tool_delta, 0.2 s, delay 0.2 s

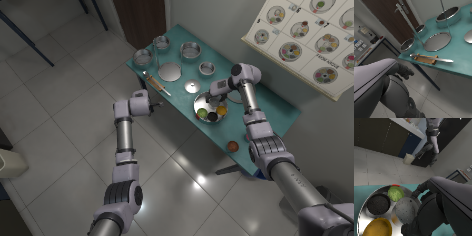R 191 774 399, 0 100 0, -100 0 2, 34, tips 15 12 125, 23 78 126, 5 45 63, -12 43 56, -28 40 51. L -155 782 381, -1 100 0, 27 0 -96, 96, tips 15 12 123, 26 -105 124, 5 -106 125, -16 -106 122, -40 -102 103. Base. Camera 1674, 0 93 36, 100 0 0

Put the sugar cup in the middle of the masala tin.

R499508507500500496485t502509499i499491499m500500500r500500500l500500500 L500500500500500500500 B500500500
